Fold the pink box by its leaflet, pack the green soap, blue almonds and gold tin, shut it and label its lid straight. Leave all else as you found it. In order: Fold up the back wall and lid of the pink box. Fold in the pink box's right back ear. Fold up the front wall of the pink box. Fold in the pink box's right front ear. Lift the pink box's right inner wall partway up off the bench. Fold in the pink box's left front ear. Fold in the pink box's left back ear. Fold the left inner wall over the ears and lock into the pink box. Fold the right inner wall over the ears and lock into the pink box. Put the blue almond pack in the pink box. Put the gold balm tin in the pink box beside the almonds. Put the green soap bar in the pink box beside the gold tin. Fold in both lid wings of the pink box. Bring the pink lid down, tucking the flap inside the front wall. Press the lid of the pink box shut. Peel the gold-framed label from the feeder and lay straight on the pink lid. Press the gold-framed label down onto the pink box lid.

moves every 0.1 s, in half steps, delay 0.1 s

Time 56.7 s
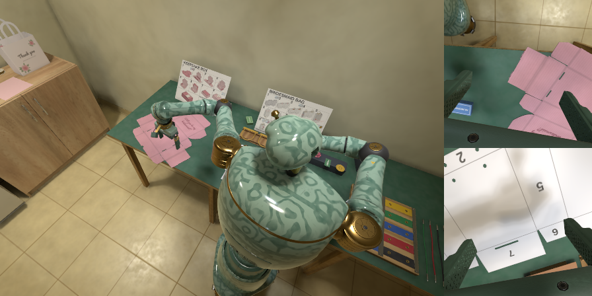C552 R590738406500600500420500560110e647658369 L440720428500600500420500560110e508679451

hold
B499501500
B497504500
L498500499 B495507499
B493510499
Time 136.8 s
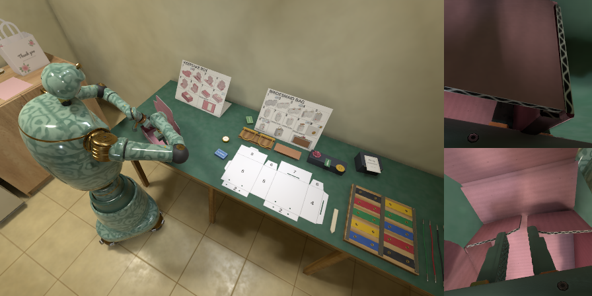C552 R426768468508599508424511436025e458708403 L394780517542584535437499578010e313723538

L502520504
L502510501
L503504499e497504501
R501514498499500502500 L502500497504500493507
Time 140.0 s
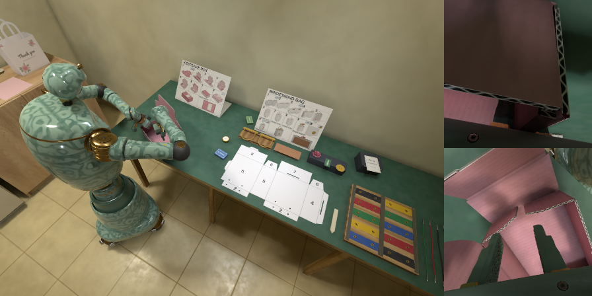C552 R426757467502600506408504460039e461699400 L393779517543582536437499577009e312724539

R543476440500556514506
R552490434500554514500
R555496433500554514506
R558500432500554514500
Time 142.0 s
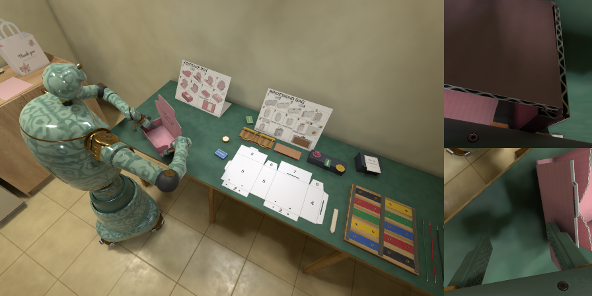C552 R442770446472590534444456570068e453697359 L393779517543582536437499577009e312723539

R461492549528500523503
R460494551528500523500
R460496551526500522500
R459498550522500517500
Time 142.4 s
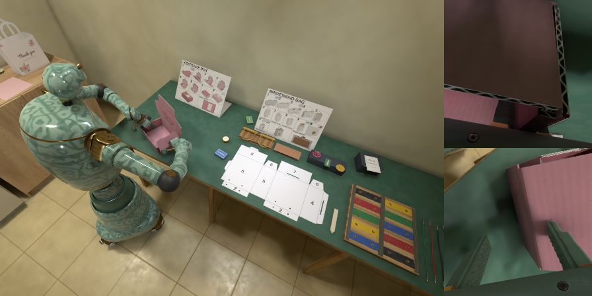C552 R433768458456571554455430556071e454701362 L393779517543582536437499577009e312723539

R462496544516500512500e506520528
R468494539507500504500
R475494532495500497495
R479500522487500491500
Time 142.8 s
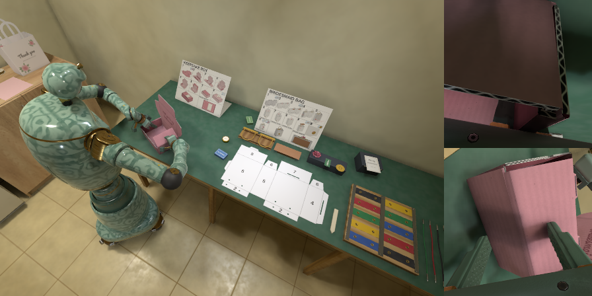C552 R425767468450560562462420547071e455705368 L393779517543582536437499577009e312723538

R485506516482500484497
R492510512479504477500
R498512511480508473497
R502510511482510469500
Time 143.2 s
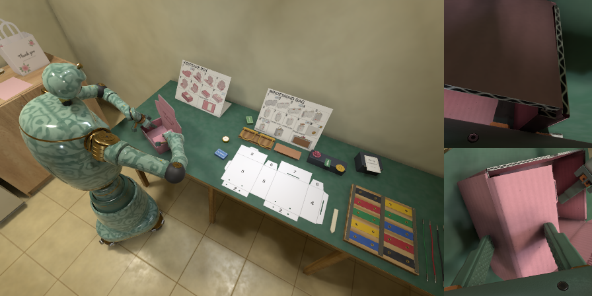C552 R422767471456571555455429555063e458704375 L393779517543582536437499577009e312723538

R502510511482510469497
R502512511483510468500
R504512512486508467496 L501510498500502500500
R505514510487508468500
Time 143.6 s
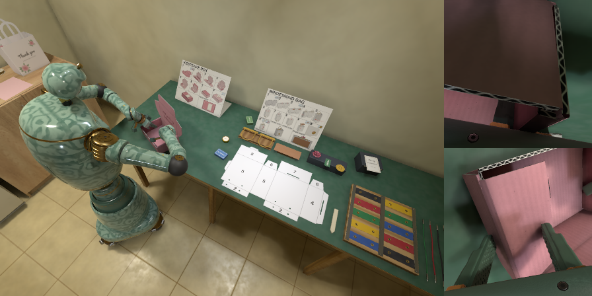C552 R422769472478586546446450567058e459703384 L393779517543583537436499577009e312723538

R505514510488506466496
R506516509489506465500
R508516510491506466495
R511518509493504467500
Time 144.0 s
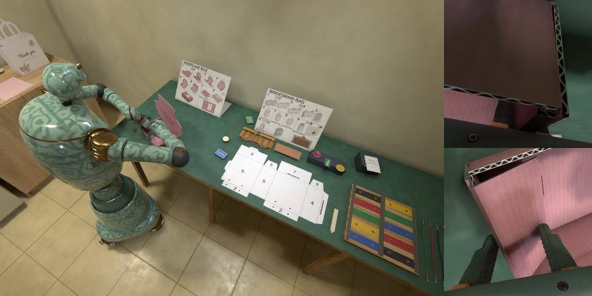C552 R424771474507593535439476575051e460704396 L393779517543583537436499577009e312723538

R510520511495502463492e491514563
R512524508501502465500
R512528510506500468490
R513526506508500477500
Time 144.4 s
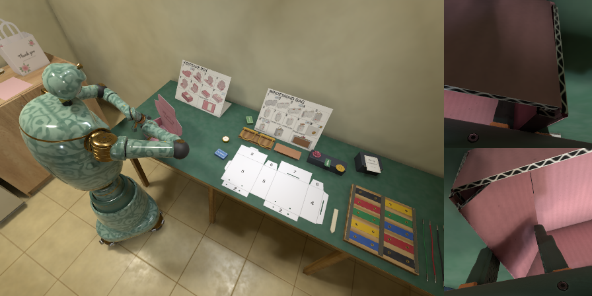C552 R426775475533589531437496578041e458707409 L393779517542583537436498577009e312723539

R509518504511500486478
R510512495
R507508493501502498492
R507506493498502499492
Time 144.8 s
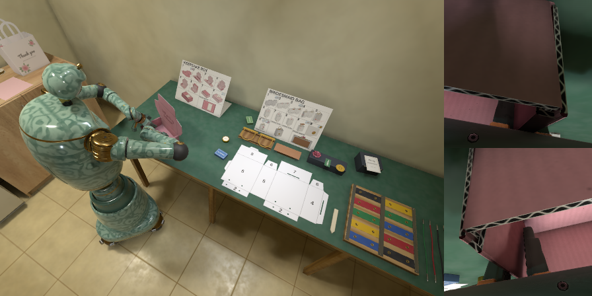C552 R429777474544582537436499577015e457711408 L393779518542583537436498577009e312723539

R505504496498502499494
R506502499498502499495
R504502500500502500495
hold
